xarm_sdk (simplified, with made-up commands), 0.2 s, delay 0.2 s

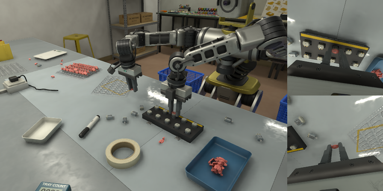R 473 -259 70, -17 0 -98, 0 -100 0, 23. L 487 -9 51, 0 0 -100, 0 100 0, 23. Base. Camera 1046 352 486, -64 -60 -48, -68 73 -2
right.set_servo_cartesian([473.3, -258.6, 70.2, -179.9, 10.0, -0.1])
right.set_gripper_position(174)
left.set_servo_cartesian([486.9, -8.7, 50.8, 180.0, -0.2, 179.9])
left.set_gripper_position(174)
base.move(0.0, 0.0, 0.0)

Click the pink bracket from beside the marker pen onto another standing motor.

right.set_gripper_position(3)
left.set_servo_cartesian([487.0, -8.8, 45.5, 179.9, -0.2, 179.8])
left.set_gripper_position(2)
base.move(-0.1, 0.0, 0.0)
